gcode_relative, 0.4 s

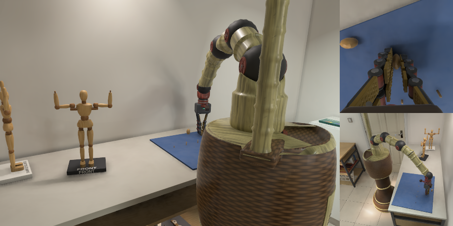R 503 -621 857, 0 -1 -100, -69 -73 0, 12. Base. Camera -144 776 1341, 52 -82 -24, -84 -54 3

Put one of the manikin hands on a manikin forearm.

G91 G1 X4.5 Y6.9 Z10.7 A0.0 B0.0 C1.0 S0.0
